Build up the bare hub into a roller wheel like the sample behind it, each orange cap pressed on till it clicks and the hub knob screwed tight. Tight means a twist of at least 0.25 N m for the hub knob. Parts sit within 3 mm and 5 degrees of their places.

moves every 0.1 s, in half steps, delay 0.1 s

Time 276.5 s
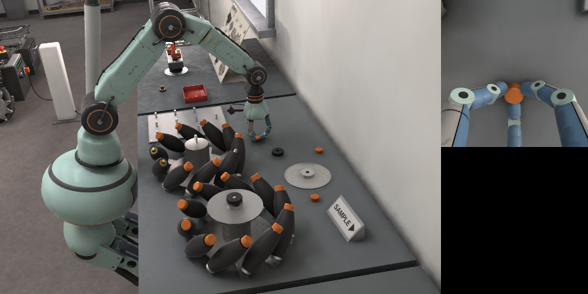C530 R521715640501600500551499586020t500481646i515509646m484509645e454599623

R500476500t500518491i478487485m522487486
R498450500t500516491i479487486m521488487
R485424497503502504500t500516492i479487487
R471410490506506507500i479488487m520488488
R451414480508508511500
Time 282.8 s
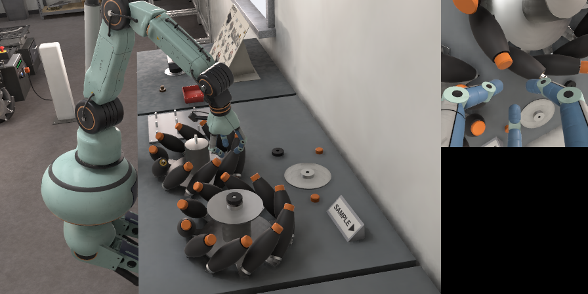C530 R497680562507598520574482565036t500474646i523513647m477513646e430582596

R598528471486504501500
R598532471486504503500
R596536472488504502500
R597538474490502500500
R594540472490502500500
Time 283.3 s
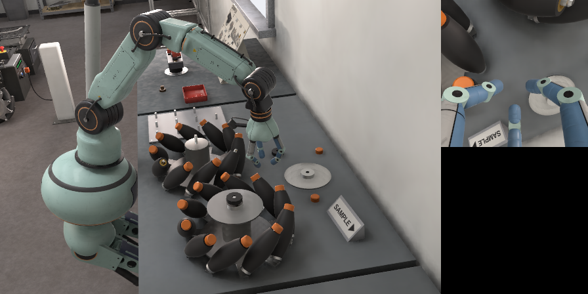C530 R524687555504600507576492564036t500474646i523513647m477513646e449596589

R592546473492502500500
R590550473494502499500
R584554474494500499500
R577556476
R556552482498500498500
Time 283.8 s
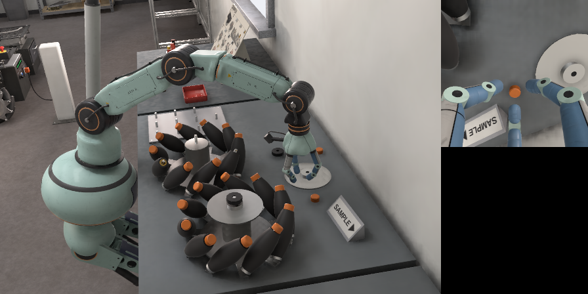C530 R549698548503600500577497563036t500474646i523513647m477513646e468623582

R529544490
R511526496498500500500
hold
hold
hold
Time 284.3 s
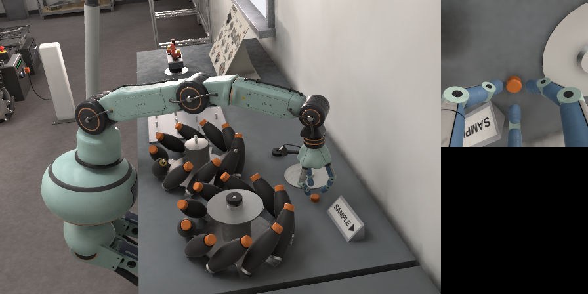C530 R557707545503600499577498563036t500474646i523513647m477513646e475641579

hold
hold
R504516497
R505530497500500498500
R504534499
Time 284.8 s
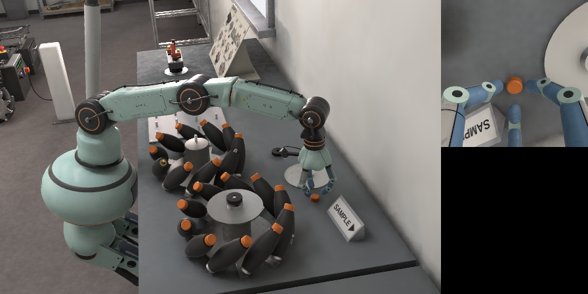C530 R557710545503600499577498563036t500474646i523513647m477513646e475642579

R502530500
R500518500
R500508500
hold
R500500500
Rt500505500i495498500m504498500
